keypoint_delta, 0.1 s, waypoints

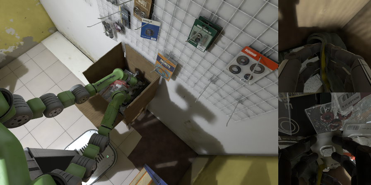R -54 1171 442, 24 89 39, -78 -6 62, 27, tips 19 -22 147, 18 21 147, -18 21 147, -18 -21 147. L 58 1138 532, 72 69 0, 30 -32 -90, 2, tips 18 7 148, 18 -10 148, -18 -9 148, -18 10 148. Camera 1913, 3 93 37, 100 -3 0

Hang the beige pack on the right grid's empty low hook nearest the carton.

R500504498503500499496499504t499500500i500501501m500500500r500500500 L501498509507492509510488501t500466478i500546465m500544466r500455466
